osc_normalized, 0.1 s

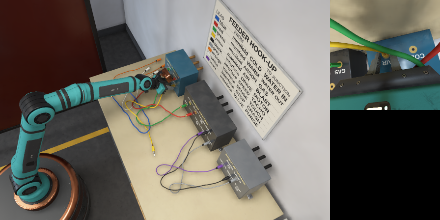R 1031 -96 58, 79 -17 -59, 22 98 0, 25. Camera 374 -826 1352, 34 40 -85, 79 -62 3

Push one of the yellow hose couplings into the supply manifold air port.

[-0.102, 0.025, 0.068, -0.004, 0.006, -0.010, 0.53]
